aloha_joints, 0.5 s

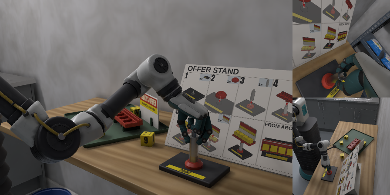R joints 25 30 89 -3 -93 55, 496 -504 99, 0 1 -100, 46 -89 -1, 16, tips 11 31 124, 24 61 125, 6 62 125, -10 43 56, -22 41 51. Torso joints 389. Base. Camera -182 -928 424, 73 64 -25, 65 -76 -4
[0.437, 0.518, 1.552, -0.047, -1.629, 0.953, 0.17, 0.011, 0.031, 0.124, 0.024, 0.061, 0.125, 0.006, 0.062, 0.125, -0.010, 0.043, 0.056, -0.022, 0.041, 0.051, 0.389, 0.000, 0.000, 0.000]

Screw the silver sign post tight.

[0.441, 0.514, 1.546, -0.053, -1.632, 0.956, 0.41, 0.014, 0.019, 0.124, 0.024, 0.074, 0.125, 0.006, 0.074, 0.125, -0.010, 0.042, 0.059, -0.022, 0.040, 0.054, 0.389, 0.000, 0.000, 0.000]
